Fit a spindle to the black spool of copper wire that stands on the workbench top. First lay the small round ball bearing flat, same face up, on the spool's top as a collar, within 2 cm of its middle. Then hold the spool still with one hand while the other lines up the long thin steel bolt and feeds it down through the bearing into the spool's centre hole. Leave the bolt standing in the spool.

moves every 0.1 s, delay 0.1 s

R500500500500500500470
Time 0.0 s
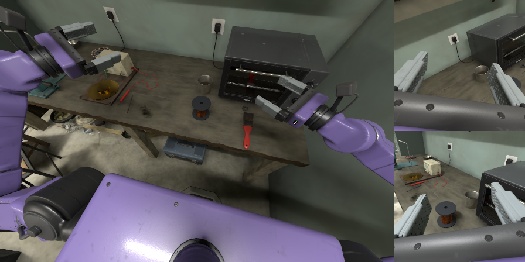C559 R555570328438507578576479562094e633568213 L437548351565507575566543439094e374597250

R500501501500499499500
R501503503501498497500
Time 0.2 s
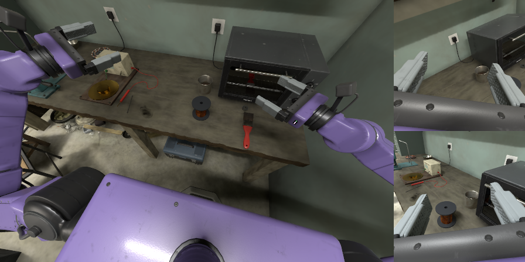C559 R555570328438507578576479562076e633568213 L437548351565507575566543439094e374597250

R501507506502496492500
R502511510503493487500
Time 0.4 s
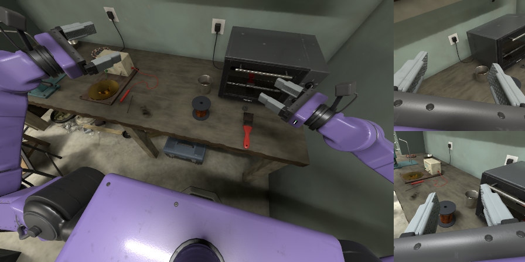C560 R556572329437508578575478563064e634569215 L437549352565507576566543439094e374598250

R502515514504490483500
R502517516505488481500
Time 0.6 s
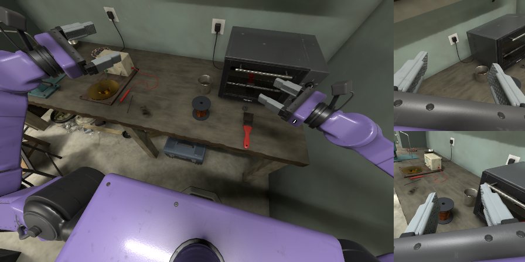C560 R556574331435511575571471565064e634568216 L437549352565507576566543439094e374598250

R502518517506487480500
R502518517506487479500
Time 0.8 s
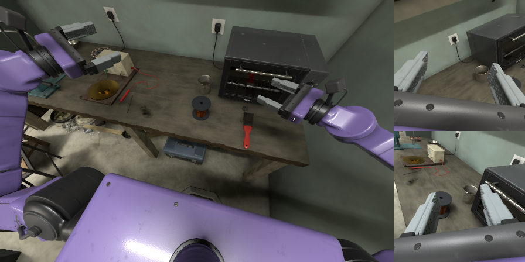C560 R556577333432516571563463568064e634567220 L437549352565507576566543439094e374598250

R503518517506487478500
R504519517506487478500
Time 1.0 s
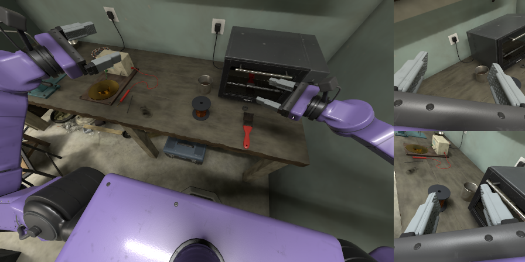C559 R557578335430522568554454571064e634564222 L437548351565507575566543439094e374597250

R504520518505487478500
R504520518505487478500
